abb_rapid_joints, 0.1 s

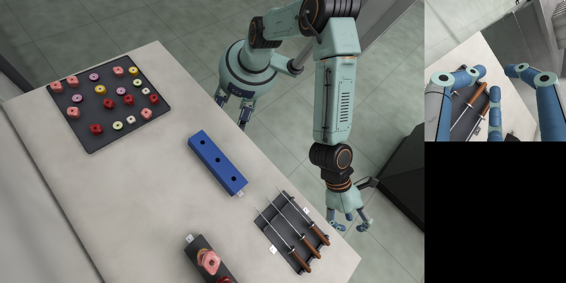R joints -27 30 85 76 25 -39, 582 429 177, 41 71 -57, 89 -19 41, 31, tips 0 -23 147, 21 12 147, -20 12 147. Torso joints 163. Base. Camera 773 -45 743, -44 0 -90, -32 93 16
MoveAbsJ [-27.1,30.3,85.0,75.5,24.5,-38.8], vmax, fine, tool0;
g_MoveTo 30.9;
Set_thumb [0.0,-23.3,146.5];
Set_index [20.5,11.5,146.7];
Set_middle [-20.5,11.5,146.7];
Set_torso [162.8];
Set_base [0.0,0.0,0.0];

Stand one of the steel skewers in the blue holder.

MoveAbsJ [-27.2,29.5,85.0,74.5,24.4,-37.9], vmax, fine, tool0;
g_MoveTo 30.3;
Set_thumb [0.0,-23.0,146.1];
Set_index [20.4,11.3,146.3];
Set_middle [-20.4,11.3,146.3];
Set_torso [138.8];
Set_base [0.0,0.2,0.0];
